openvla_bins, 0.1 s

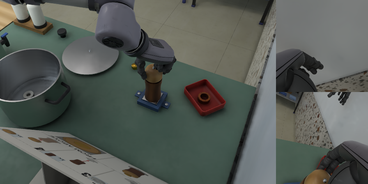R 44 -57 707, 2 63 78, 89 -37 27, 42, tips 15 17 124, 23 74 125, 5 74 125, -12 43 55, -28 40 51. L 349 -310 809, 2 63 78, -99 -10 11, 96, tips 15 12 123, 26 -105 124, 5 -106 125, -16 -106 122, -40 -102 103. Base. Camera 644, -2 -63 -78

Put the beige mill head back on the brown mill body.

128 128 128 128 128 128 74 128 128 128 128 128 128 128 128 128 128 128 128 128 128 128 128 128 128 128 128 128 255 128 128 128 128 128 128 128 128 128 128 128 128 128 128 128 128 128 128
